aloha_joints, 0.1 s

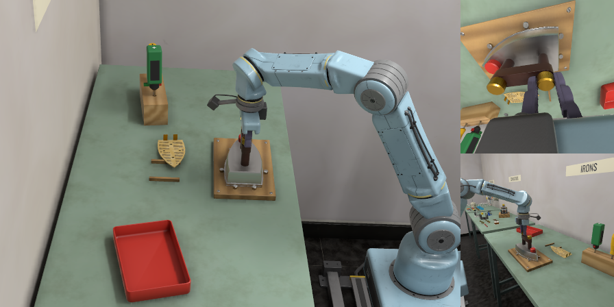R joints 3 24 -29 86 -13 86 119, 525 -204 140, 0 0 -100, -4 100 0, 24. Torso joints 374. Base. Camera 666 1386 1165, -5 -83 -56, -100 2 6
[0.059, 0.420, -0.508, 1.506, -0.234, 1.509, 2.072, 0.33, 0.374, 0.000, 0.000, 0.000]

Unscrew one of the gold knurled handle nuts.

[0.130, 0.420, -0.398, 1.482, -0.284, 1.521, 1.644, 0.00, 0.374, 0.000, 0.000, 0.000]
